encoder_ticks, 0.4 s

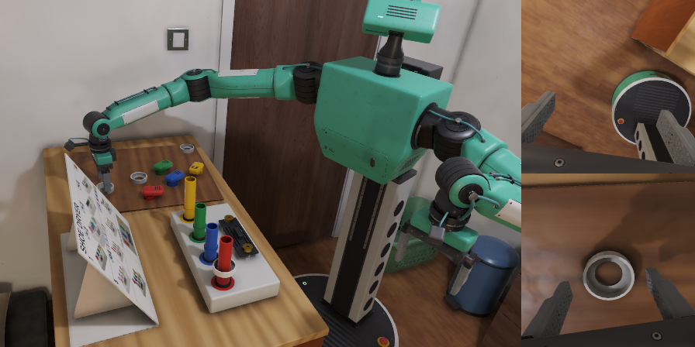R joints 67 60 -78 58 84 -79 13, 632 -619 45, -2 0 -100, -26 -97 0, 80. L joints 59 73 -42 121 92 -110 45, 454 397 280, 0 0 -100, 0 -100 0, 110. Torso joints 677. Base. Camera 1188 579 833, -65 -58 -49, -71 70 11
2813,2727,1164,2710,3008,1152,2193,80,2721,2876,1568,3427,3090,794,2559,110,677,0,0,2048

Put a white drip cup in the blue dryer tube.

2793,2717,1166,2694,3007,1173,2186,80,2721,2876,1568,3427,3091,795,2559,110,677,0,0,2048
